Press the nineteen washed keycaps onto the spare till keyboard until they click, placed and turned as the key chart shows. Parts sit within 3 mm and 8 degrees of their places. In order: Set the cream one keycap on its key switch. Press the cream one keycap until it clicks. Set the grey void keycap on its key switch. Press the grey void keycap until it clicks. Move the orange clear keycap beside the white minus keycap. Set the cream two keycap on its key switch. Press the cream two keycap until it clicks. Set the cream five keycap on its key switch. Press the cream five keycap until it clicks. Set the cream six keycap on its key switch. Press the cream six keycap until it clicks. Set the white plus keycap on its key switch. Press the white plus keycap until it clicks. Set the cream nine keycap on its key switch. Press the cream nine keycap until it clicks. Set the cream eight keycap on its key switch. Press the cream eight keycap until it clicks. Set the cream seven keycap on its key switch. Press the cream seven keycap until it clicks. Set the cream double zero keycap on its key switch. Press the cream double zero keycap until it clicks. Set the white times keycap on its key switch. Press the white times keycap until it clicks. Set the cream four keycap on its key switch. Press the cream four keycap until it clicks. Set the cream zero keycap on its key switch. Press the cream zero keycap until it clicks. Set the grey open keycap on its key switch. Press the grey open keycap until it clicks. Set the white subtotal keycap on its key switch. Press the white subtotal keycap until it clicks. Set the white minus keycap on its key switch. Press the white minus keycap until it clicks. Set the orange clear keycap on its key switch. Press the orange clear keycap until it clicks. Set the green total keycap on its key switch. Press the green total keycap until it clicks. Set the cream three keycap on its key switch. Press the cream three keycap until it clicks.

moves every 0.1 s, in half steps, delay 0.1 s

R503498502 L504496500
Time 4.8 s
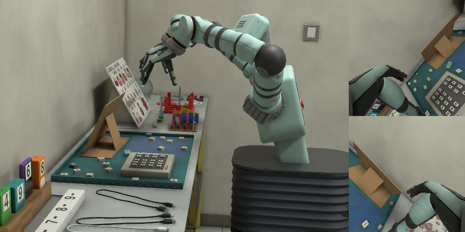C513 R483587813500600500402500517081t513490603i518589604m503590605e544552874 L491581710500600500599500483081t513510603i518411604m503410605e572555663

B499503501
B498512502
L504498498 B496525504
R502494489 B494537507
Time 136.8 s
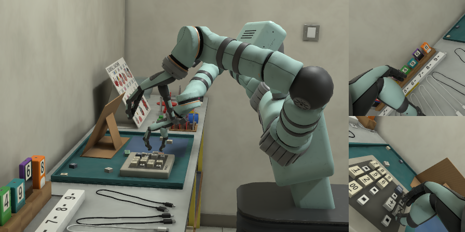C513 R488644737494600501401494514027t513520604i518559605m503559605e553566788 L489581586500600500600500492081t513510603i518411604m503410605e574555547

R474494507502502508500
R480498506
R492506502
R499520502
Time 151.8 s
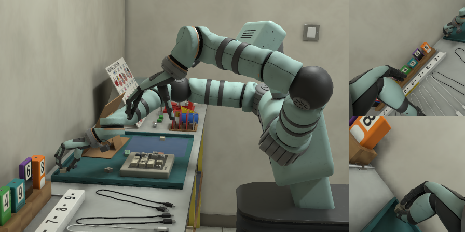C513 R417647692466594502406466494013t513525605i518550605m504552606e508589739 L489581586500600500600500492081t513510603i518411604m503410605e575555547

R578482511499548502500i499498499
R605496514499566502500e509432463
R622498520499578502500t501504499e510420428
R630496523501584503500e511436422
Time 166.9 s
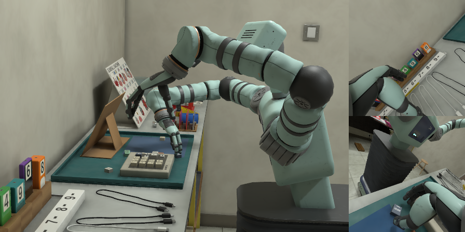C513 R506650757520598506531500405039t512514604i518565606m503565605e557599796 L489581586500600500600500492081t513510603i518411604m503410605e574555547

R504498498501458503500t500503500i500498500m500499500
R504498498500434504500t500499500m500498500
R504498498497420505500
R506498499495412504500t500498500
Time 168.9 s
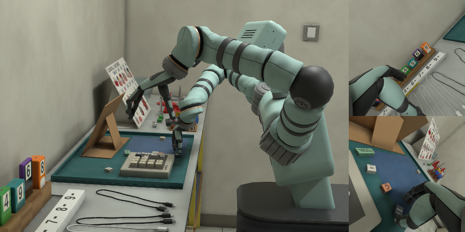C513 R508651758500600500464500593035t513516604i518563606m503563605e555577792 L489581586500600500600500492081t513510603i518411604m503410605e574555547

R502496501500472500500
hold
hold
R500508500500500500500t500502500i500496500m500498500
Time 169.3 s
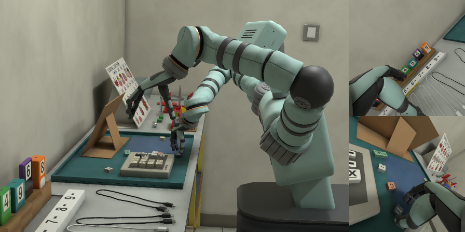C513 R508650758500600500453500588035t513516604i518563606m503563605e558577793 L489581586500600500600500492081t513510603i518411604m503410605e574555547

R500518500500498500500t500508500i500491500m500492500
R501518498t500505500i500495500m500496500
R503510499t500505500i499497499
R502504501t500501500i500497500m500498500
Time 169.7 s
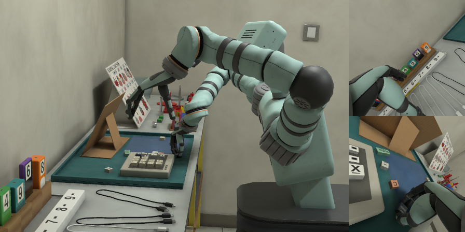C513 R507654758500600500452500588024t513521604i518557606m503558605e556578793 L489581586500600500600500492081t513510603i518411604m503410605e574555547

Rt500503500i500495500m500495500
Rt500504500
Rt500504500m500495500
Rt500501500m501500500
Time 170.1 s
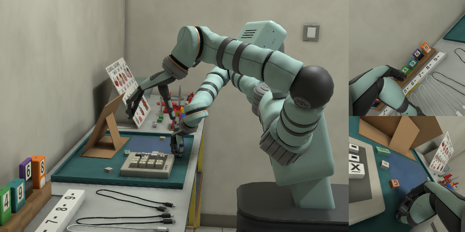C513 R507655758500600500452500588018t513523605i518553606m503554605e556578793 L489581586500600500600500492081t513510603i518411604m503410605e574555547

Rt500505498i500495498m500499499
R503494499t501509498i499493498m500498499
R503480499t501511497i499493498m500497499
R500464500i499493498m500496499
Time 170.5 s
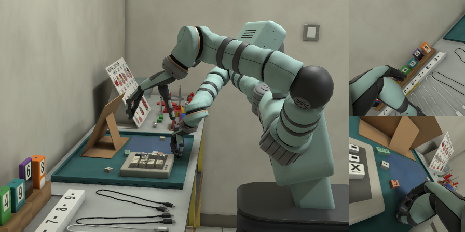C513 R508653758500600500452500588016t513524604i518552605m503554605e557578793 L489581586500600500600500492081t513510603i518411604m503410605e574555547

R498444499500498500500i500492498
R493434493500492500500
R471452482500476500500
R446480469500456500500
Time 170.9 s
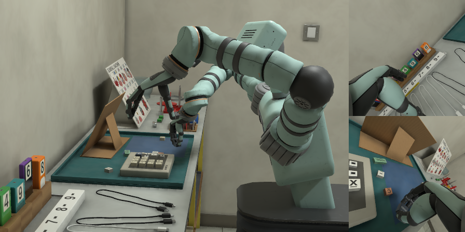C513 R506642757500600499448500585016t513524604i518552606m503553605e560575794 L490581586500600500600500492081t513510603i518411604m503410605e574555547

R427494459500440500500
R413498450500432500500
R410498448499428502500
R414498448499428502500
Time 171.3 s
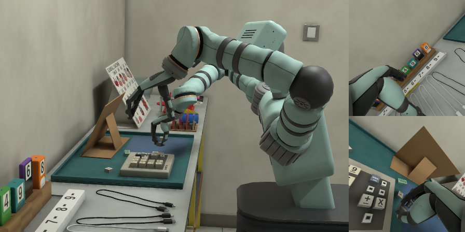C513 R489641747501600500416501554016t513524604i518552606m503553605e554575791 L489581586500600500600500492081t513510603i518411604m503410605e574555547

R430500458499440502500
R450504471498458503500
R473506483498476503500e484504492
R493508493
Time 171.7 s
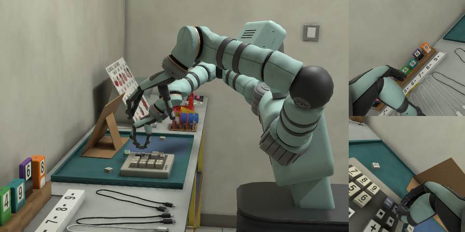C513 R475642739501600500402501518016t513524604i518552606m503553605e547577789 L489581586500600500600500492081t513510603i518411604m503410605e574555547

R501506498
R502500501
hold
hold
R502506501500498500500
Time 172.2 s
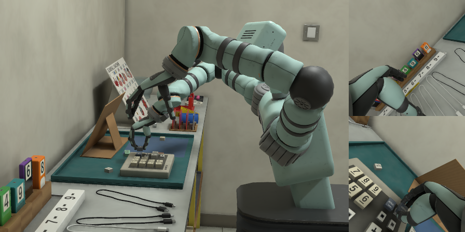C513 R474644739500600500401500516016t513524604i518552606m503553605e546577788 L489581586500600500600500492081t513510603i518411604m503410605e575555547

R502514501
R502514501
R502510501
hold
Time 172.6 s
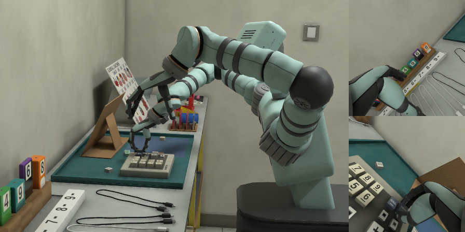C513 R474647739500600500401500515016t513524604i518552606m503553605e545578788 L489581586500600500600500492081t513510603i518411604m503410605e574555547

hold
hold
R503498499502500501500t501508498i499494498m500498499
R503498499501500503500t500503500i500498500m500499500
